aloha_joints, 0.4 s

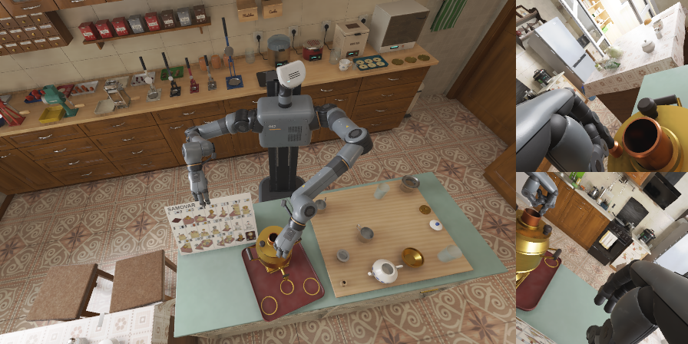R joints -4 73 28 130 73 -75 22, 501 -372 345, 18 3 -98, 97 17 19, 28, tips 17 25 123, 26 69 125, 6 69 124, -13 40 66. L joints 105 40 -103 83 80 -27 44, 715 -54 279, 16 -13 -98, -79 58 -21, 0, tips 24 -44 80, 24 -47 124, 6 -44 75, -13 -40 67. Torso joints 612. Base. Camera 1034 -65 1238, -60 -7 -80, -1 100 -8
[1.825, 0.701, -1.793, 1.451, 1.404, -0.473, 0.769, 0.00, 0.024, -0.044, 0.080, 0.024, -0.047, 0.124, 0.006, -0.044, 0.075, -0.013, -0.040, 0.067, -0.075, 1.273, 0.491, 2.274, 1.279, -1.307, 0.386, 0.29, 0.017, 0.025, 0.123, 0.026, 0.069, 0.125, 0.006, 0.069, 0.124, -0.013, 0.040, 0.066, 0.612, 0.000, 0.000, 0.000]

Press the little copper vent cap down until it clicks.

[1.792, 0.665, -1.807, 1.418, 1.406, -0.469, 0.755, 0.00, 0.024, -0.045, 0.080, 0.023, -0.046, 0.123, 0.006, -0.044, 0.076, -0.013, -0.040, 0.067, -0.075, 1.272, 0.491, 2.275, 1.279, -1.307, 0.386, 0.29, 0.017, 0.025, 0.123, 0.026, 0.069, 0.124, 0.006, 0.069, 0.124, -0.013, 0.040, 0.066, 0.611, 0.000, 0.000, 0.000]
